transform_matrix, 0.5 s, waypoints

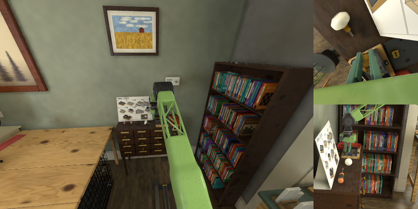R 1048 -105 60, 0 0 -100, 89 -46 0, 17. Camera 28 168 744, 86 -26 -43, -29 -96 0
matrix: 0.465 0.885 -0.001 1.048 0.885 -0.465 0.005 -0.105 0.004 -0.003 -1.000 0.060; gripper: 0.017

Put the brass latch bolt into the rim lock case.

matrix: 0.228 0.974 -0.004 1.053 0.974 -0.228 0.000 -0.110 -0.001 -0.004 -1.000 0.050; gripper: 0.000
